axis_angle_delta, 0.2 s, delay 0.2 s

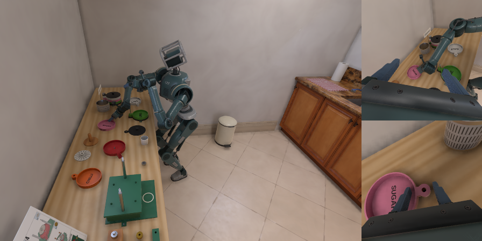R 594 -31 825, 59 -38 -72, -54 -84 0, 55. L 423 154 1172, 44 -76 -48, -88 -24 -42, 110. Base. Camera 649 1483 1769, -36 -76 -55, -92 39 7

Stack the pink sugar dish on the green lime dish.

right gripper: 0.0
